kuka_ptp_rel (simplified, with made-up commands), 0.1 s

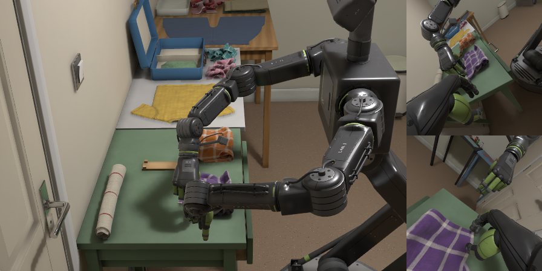R joints 77 -2 -92 57 100 -49 -37, 507 162 832, 3 0 -100, 4 100 0, 30, tips 15 24 124, 24 69 125, 7 69 125, -9 40 66, -21 39 60. L joints 80 66 -91 82 125 -68 -79, 463 334 865, -1 -2 -100, -10 99 -2, 30, tips 15 -24 124, 24 -69 126, 6 -69 125, -9 -40 66, -21 -39 59. Torso joints 385. Base. Camera 398 1498 1828, 4 -87 -50, -100 -3 -3

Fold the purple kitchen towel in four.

R: PTP_REL {A1 0.11, A2 0.24, A3 -0.01, A4 0.41, A5 -0.06, A6 -0.01, A7 0.23}
R: GRIP(34.3)
R: SET_thumb({thumb_x -0.1, thumb_y -2.4, thumb_z -0.2})
R: SET_index({index_x 0.2, index_y 2.2, index_z -0.3})
R: SET_middle({middle_x 0.0, middle_y 3.1, middle_z 0.0})
L: GRIP(39.0)
L: SET_thumb({thumb_x -0.1, thumb_y 5.4, thumb_z 0.0})
L: SET_index({index_x 0.0, index_y -7.1, index_z 0.0})
L: SET_middle({middle_x 0.2, middle_y -5.6, middle_z -0.4})
